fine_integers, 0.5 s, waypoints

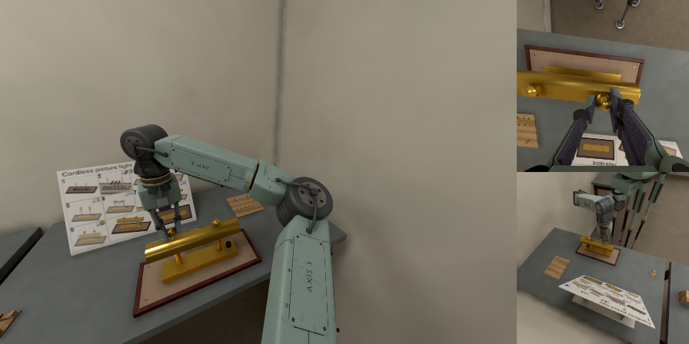R 595 276 177, 0 0 -100, -61 79 0, 23. Base. Camera 248 7 518, 91 7 -41, 8 -100 0
59544,27643,17672,-10078,29718,-7,2265,0,0,0

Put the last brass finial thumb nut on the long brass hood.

59558,27655,16569,-10093,29799,32,1482,28,17,0
